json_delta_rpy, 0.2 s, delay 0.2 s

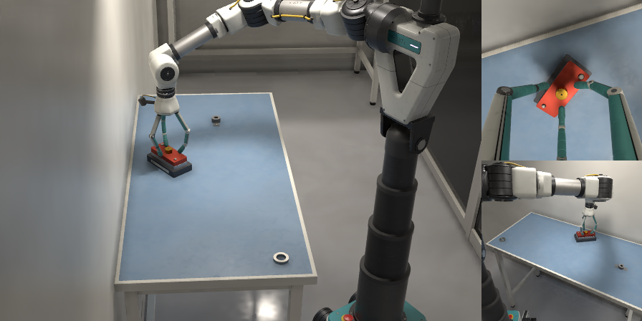R 452 -617 913, -1 0 -100, -97 -25 1, 60, tips 0 -36 199, 32 18 200, -32 18 199. Base. Camera 1415 1201 2113, -49 -70 -52, -83 56 1

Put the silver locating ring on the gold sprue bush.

{"arm": {"position": {"x": 2.4, "y": 19.7, "z": 20.4}, "rotation": {"roll": -2.7, "pitch": -3.1, "yaw": 0.1}}}
